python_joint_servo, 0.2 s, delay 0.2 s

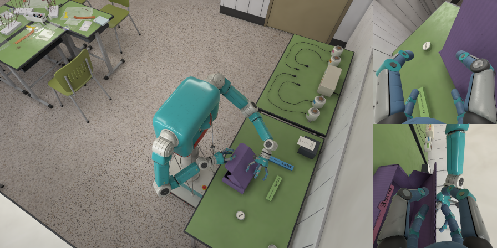R joints 5 28 -57 123 -19 -20 89, 331 16 975, 62 78 -10, 65 -44 62, 37, tips 0 -24 124, 25 0 124, 0 26 124, -26 0 125. L joints 48 20 -45 65 95 -57 32, 515 -12 927, 0 -83 -56, -99 -8 11, 99, tips 0 56 123, 56 0 123, 0 -57 123, -58 0 123. Torso joints 538. Base. Camera 523 -735 2501, -32 44 -84, 84 54 -4
right.servo_j([0.090, 0.486, -0.989, 2.140, -0.328, -0.358, 1.555])
right.gripper.move(0.037)
right.move_thumb(0.000, -0.024, 0.124)
right.move_index(0.025, 0.000, 0.124)
right.move_middle(0.000, 0.026, 0.124)
right.move_ring(-0.026, 0.000, 0.125)
left.servo_j([0.832, 0.348, -0.779, 1.139, 1.666, -0.996, 0.555])
left.gripper.move(0.099)
left.move_thumb(0.000, 0.056, 0.123)
left.move_index(0.056, 0.000, 0.123)
left.move_middle(0.000, -0.057, 0.123)
left.move_ring(-0.058, 0.000, 0.123)
torso.move(0.538)
base.move(0.000, 0.000, 0.000)

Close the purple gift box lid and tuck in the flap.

right.servo_j([0.090, 0.487, -0.988, 2.139, -0.327, -0.357, 1.556])
right.gripper.move(0.044)
right.move_thumb(0.000, -0.029, 0.123)
right.move_index(0.029, 0.000, 0.124)
right.move_middle(0.000, 0.029, 0.123)
right.move_ring(-0.029, 0.000, 0.123)
left.servo_j([0.806, 0.363, -0.792, 1.214, 1.638, -0.980, 0.569])
left.gripper.move(0.100)
left.move_middle(0.000, -0.056, 0.123)
left.move_ring(-0.057, 0.000, 0.123)
